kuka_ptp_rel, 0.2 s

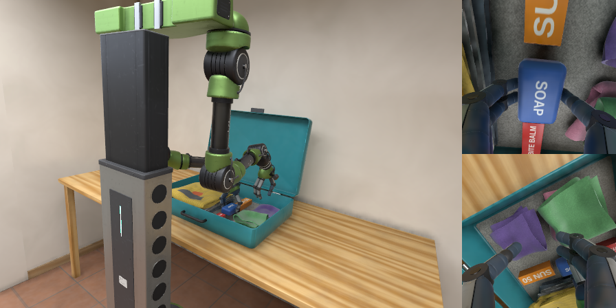R joints -5 -9 112 -17 -66 -153, 466 -219 157, 0 0 -100, -94 35 0, 51, tips 0 -35 146, 12 33 147, -12 34 147. L joints -30 5 78 38 -66 108, 429 -49 43, 0 1 -100, -1 -100 -1, 54, tips 0 37 145, 12 -35 146, -12 -35 146. Torso joints 760. Base. Camera -656 -746 636, 81 54 -23, 56 -83 6

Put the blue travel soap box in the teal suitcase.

R: GRIP(50.4)
L: PTP_REL {A1 -0.08, A2 0.25, A3 -1.23, A4 0.27, A5 0.82, A6 -0.60}
L: GRIP(39.2)
